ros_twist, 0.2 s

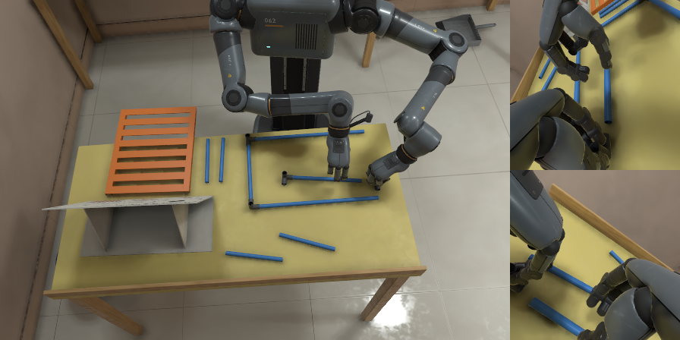R 495 194 845, -1 1 -100, 100 3 -1, 29, tips 17 24 124, 26 70 125, 6 69 125, -13 40 67. L 494 318 816, -3 2 -100, -47 88 3, 8, tips 17 -34 124, 25 -58 124, 6 -58 125, -14 -43 56. Base. Camera 1207 94 2051, -49 -12 -86, -14 99 -6

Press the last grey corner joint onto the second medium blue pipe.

right_twist: {linear: {x: 0.000, y: 0.000, z: 0.000}, angular: {x: 0.00, y: 0.00, z: 0.00}}
right_gripper: {position: 0.029}
right_thumb: {thumb_x: 0.000, thumb_y: 0.000, thumb_z: 0.000}
right_index: {index_x: 0.000, index_y: 0.000, index_z: 0.000}
right_middle: {middle_x: 0.000, middle_y: 0.000, middle_z: 0.000}
right_ring: {ring_x: 0.000, ring_y: 0.000, ring_z: 0.000}
left_twist: {linear: {x: 0.000, y: 0.000, z: 0.000}, angular: {x: 0.00, y: 0.00, z: 0.00}}
left_gripper: {position: 0.000}
left_thumb: {thumb_x: 0.004, thumb_y: -0.005, thumb_z: 0.000}
left_index: {index_x: 0.000, index_y: 0.004, index_z: -0.005}
left_middle: {middle_x: 0.000, middle_y: 0.005, middle_z: -0.005}
left_ring: {ring_x: 0.000, ring_y: 0.000, ring_z: 0.000}
cmd_vel: {linear: {x: 0.000, y: 0.000}, angular: {z: 0.00}}
